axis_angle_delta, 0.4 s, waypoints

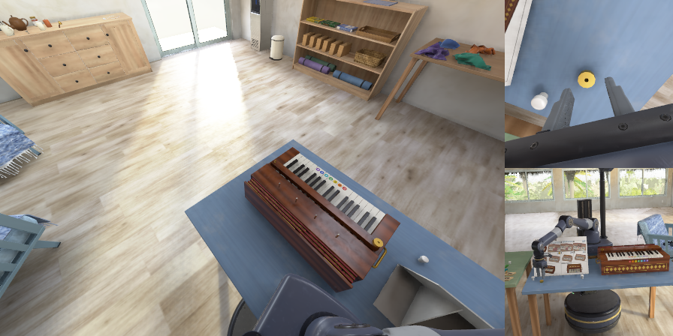R 499 -512 53, 0 0 -100, 84 54 0, 46. Base. Camera 2 198 775, 50 38 -78, 61 -79 0

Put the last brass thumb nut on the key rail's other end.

position: -0.4 0.1 -3.5
base: 0.0 0.0 0.0
